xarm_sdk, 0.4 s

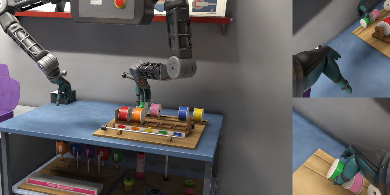R 336 -26 92, 0 0 -100, 100 1 0, 81, tips 15 1 125, 21 95 127, 4 98 125, -13 98 122. L 31 272 134, 1 0 -100, -100 0 -1, 96, tips 15 12 123, 21 -106 124, 4 -106 125, -13 -107 122. Base. Camera -1411 -597 544, 93 29 -23, 30 -95 3
right.set_servo_cartesian([336.1, -25.6, 92.3, 179.9, 0.1, 90.4])
right.set_gripper_position(718)
right.move_thumb(15.4, 0.5, 124.6)
right.move_index(21.1, 95.5, 126.6)
right.move_middle(3.6, 97.8, 125.2)
right.move_ring(-12.6, 98.0, 121.8)
left.set_servo_cartesian([30.6, 272.4, 133.9, -179.6, 0.0, -90.0])
left.set_gripper_position(850)
left.move_thumb(15.0, 12.0, 123.1)
left.move_index(21.1, -105.7, 124.2)
left.move_middle(4.0, -106.2, 125.3)
left.move_ring(-12.6, -106.9, 121.5)
base.move(0.0, 0.0, 0.0)

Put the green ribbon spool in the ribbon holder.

right.set_servo_cartesian([336.0, -24.6, 53.0, 179.8, 0.0, 90.4])
right.set_gripper_position(544)
right.move_thumb(15.6, 9.6, 124.3)
right.move_index(21.1, 92.1, 125.5)
right.move_middle(4.5, 92.1, 125.2)
right.move_ring(-12.1, 89.6, 121.7)
left.set_servo_cartesian([30.4, 272.7, 134.0, -179.6, 0.0, -90.0])
base.move(0.0, -0.1, 0.0)
